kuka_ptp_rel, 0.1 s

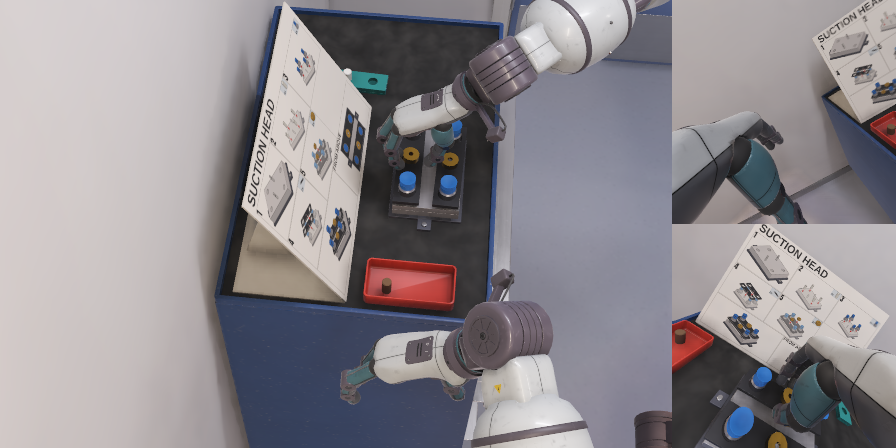R joints 9 111 43 121 82 -65 53, 683 -356 1040, 4 -1 -100, 100 -4 4, 33, tips 21 34 153, 34 85 155, 9 90 156. L joints 146 46 -74 116 80 -97 67, 683 122 1140, 0 0 -100, -100 0 0, 119, tips 22 14 152, 30 -130 154, 6 -130 154. Torso joints 269. Base. Camera 708 730 2489, 6 -54 -84, -100 -8 -2

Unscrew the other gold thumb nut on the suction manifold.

R: PTP_REL {A1 -0.37, A2 -0.32, A3 0.02, A4 -0.61, A5 -0.05, A6 0.20, A7 -0.80}
R: GRIP(28.2)
R: SET_thumb({thumb_x 0.2, thumb_y -0.9, thumb_z -0.1})
L: PTP_REL {A1 -0.08, A2 0.00, A3 -0.05, A4 0.08, A5 -0.06, A6 0.04, A7 0.07}
SET_torso({t1 1.1})
SET_base({forward -0.2, left 0.4, turn_left 0.02})
